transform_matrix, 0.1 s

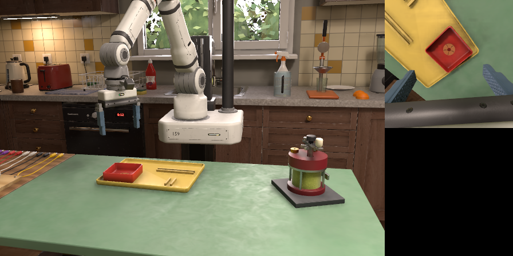R 522 -142 171, -1 0 -100, 77 -64 -1, 110. Base. Camera 1568 271 438, -96 -17 -24, -17 99 -2
matrix: 0.638 0.770 -0.008 0.522 0.770 -0.638 0.003 -0.142 -0.003 -0.008 -1.000 0.171; gripper: 0.110
base: 0.000 0.000 0.000

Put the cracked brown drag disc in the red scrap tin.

done
